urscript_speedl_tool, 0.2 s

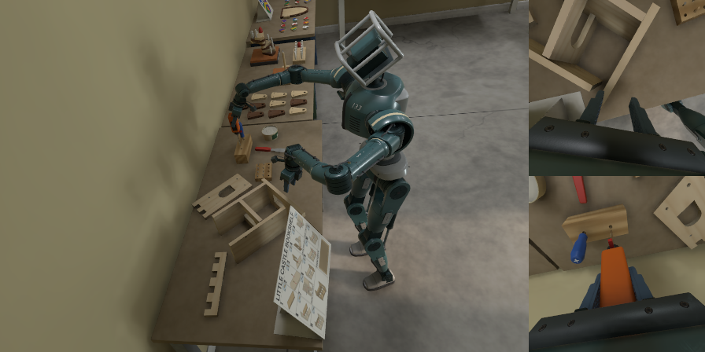R -365 1125 1651, -43 90 4, -8 0 -100, 42. L -89 1173 1160, -21 98 5, 59 8 80, 45. Base. Camera 1386, -12 68 72, 99 17 0

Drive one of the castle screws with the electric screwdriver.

speedl(in_tool([-0.021, -0.003, -0.046, 0.00, 0.00, 0.00]), a=5) # right
rq_move(180) # right
speedl(in_tool([0.097, -0.030, 0.043, 0.13, -0.23, 1.04]), a=5) # left
rq_move(150) # left
set_base([0.000, 0.000, 0.00])
